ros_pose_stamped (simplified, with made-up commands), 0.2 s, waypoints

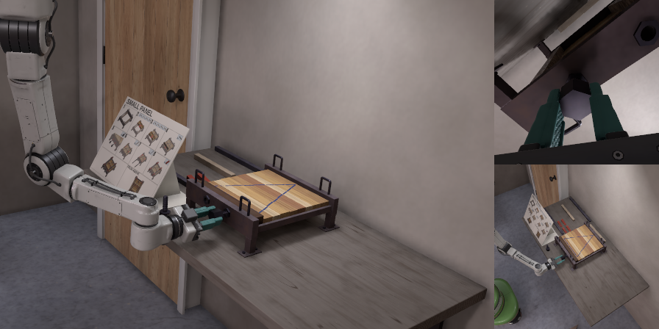R 758 -265 86, 100 0 0, 0 89 46, 31. Base. Camera -196 -1518 842, 61 71 -35, 78 -62 8
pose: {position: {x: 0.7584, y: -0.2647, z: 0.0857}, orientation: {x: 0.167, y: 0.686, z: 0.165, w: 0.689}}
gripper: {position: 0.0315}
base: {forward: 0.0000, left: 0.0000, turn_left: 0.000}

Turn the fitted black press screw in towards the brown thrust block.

pose: {position: {x: 0.7596, y: -0.2631, z: 0.0857}, orientation: {x: 0.341, y: 0.618, z: 0.339, w: 0.622}}
gripper: {position: 0.0000}
base: {forward: -0.0002, left: 0.0000, turn_left: 0.000}
